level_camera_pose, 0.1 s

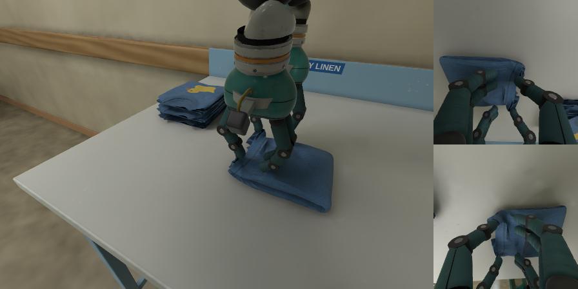R 107 200 343, -2 100 -7, 88 -2 -48, 28, tips 0 -23 145, 12 22 147, -12 22 146. L 60 200 253, 7 99 14, -88 0 48, 28, tips 0 23 145, 12 -22 146, -12 -22 146. Base. Head 14 35. Camera 1054, 0 58 81, 100 0 0
R527550336498600493588498452028t500500500i500500500m500500500 L515550313507599514412500548028t500500500i500500500m500500500 B500500500 E500500

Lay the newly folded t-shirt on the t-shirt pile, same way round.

R529550334498600493588498452029 L517550312507599514412500548027 B503509500
